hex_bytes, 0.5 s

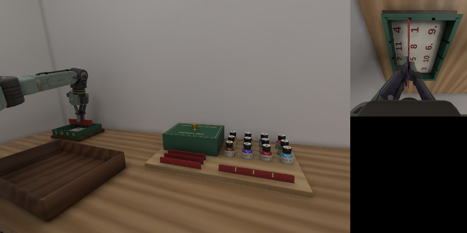R -555 202 945, -19 98 8, -39 0 -92, 2. Base. Camera 293, -1 23 97, 100 6 0

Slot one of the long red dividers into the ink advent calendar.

81080A81E800800800FEF800800800
